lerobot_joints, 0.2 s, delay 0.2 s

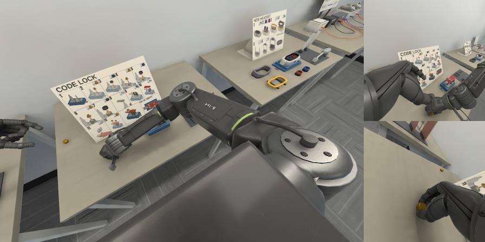R joints 71 4 -110 85 37 -43 60, 457 140 13, 0 0 -100, 67 74 0, 15, tips 12 25 105, 20 51 106, 5 53 105, -8 34 51, -17 33 46. L joints 127 75 -136 106 -28 41 172, 475 235 299, -26 -72 -64, -94 34 0, 25, tips 13 -14 104, 13 -66 106, 5 -36 62, -9 -34 56, -18 -33 50. Torso joints 760. Base. Camera 115 -35 618, 48 -29 -82, -52 -86 0
{"right_j1.pos": 70.6, "right_j2.pos": 4.5, "right_j3.pos": -109.9, "right_j4.pos": 84.5, "right_j5.pos": 37.0, "right_j6.pos": -43.0, "right_j7.pos": 59.6, "right_grip.pos": 18, "right_thumb_x.pos": 12.4, "right_thumb_y.pos": 24.6, "right_thumb_z.pos": 104.6, "right_index_x.pos": 20.1, "right_index_y.pos": 51.2, "right_index_z.pos": 105.6, "right_middle_x.pos": 5.4, "right_middle_y.pos": 52.6, "right_middle_z.pos": 104.9, "right_ring_x.pos": -8.0, "right_ring_y.pos": 34.0, "right_ring_z.pos": 50.9, "right_little_x.pos": -17.4, "right_little_y.pos": 33.3, "right_little_z.pos": 46.2, "left_j1.pos": 127.1, "left_j2.pos": 75.2, "left_j3.pos": -136.3, "left_j4.pos": 105.9, "left_j5.pos": -28.0, "left_j6.pos": 40.5, "left_j7.pos": 172.1, "left_grip.pos": 31, "left_thumb_x.pos": 12.5, "left_thumb_y.pos": -13.6, "left_thumb_z.pos": 104.4, "left_index_x.pos": 12.9, "left_index_y.pos": -65.6, "left_index_z.pos": 105.7, "left_middle_x.pos": 5.1, "left_middle_y.pos": -36.2, "left_middle_z.pos": 62.0, "left_ring_x.pos": -8.6, "left_ring_y.pos": -33.5, "left_ring_z.pos": 55.6, "left_little_x.pos": -18.1, "left_little_y.pos": -33.2, "left_little_z.pos": 49.8, "t1.pos": 759.8, "forward.pos": 0.0, "left.pos": 0.0, "turn_left.pos": 0.0}

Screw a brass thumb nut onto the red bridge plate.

{"right_j1.pos": 71.4, "right_j2.pos": 4.9, "right_j3.pos": -109.5, "right_j4.pos": 86.0, "right_j5.pos": 37.5, "right_j6.pos": -43.9, "right_j7.pos": 59.7, "right_grip.pos": 0, "right_thumb_x.pos": 14.4, "right_thumb_y.pos": 35.7, "right_thumb_z.pos": 101.5, "right_index_x.pos": 19.1, "right_index_y.pos": 46.0, "right_index_z.pos": 103.9, "right_middle_x.pos": 5.4, "right_middle_y.pos": 47.7, "right_middle_z.pos": 102.9, "right_ring_x.pos": -8.0, "right_ring_y.pos": 34.0, "right_ring_z.pos": 48.6, "right_little_x.pos": -17.5, "right_little_y.pos": 33.8, "right_little_z.pos": 44.1, "left_j1.pos": 127.1, "left_j2.pos": 75.2, "left_j3.pos": -136.3, "left_j4.pos": 106.0, "left_j5.pos": -28.0, "left_j6.pos": 40.5, "left_j7.pos": 172.1, "left_grip.pos": 31, "left_thumb_x.pos": 12.6, "left_thumb_y.pos": -13.2, "left_thumb_z.pos": 104.4, "left_index_x.pos": 12.9, "left_index_y.pos": -65.7, "left_index_z.pos": 105.7, "left_middle_x.pos": 5.1, "left_middle_y.pos": -36.2, "left_middle_z.pos": 62.1, "left_ring_x.pos": -8.7, "left_ring_y.pos": -33.6, "left_ring_z.pos": 55.0, "left_little_x.pos": -17.9, "left_little_y.pos": -33.2, "left_little_z.pos": 49.7, "t1.pos": 759.9, "forward.pos": 0.0, "left.pos": 0.1, "turn_left.pos": 0.0}
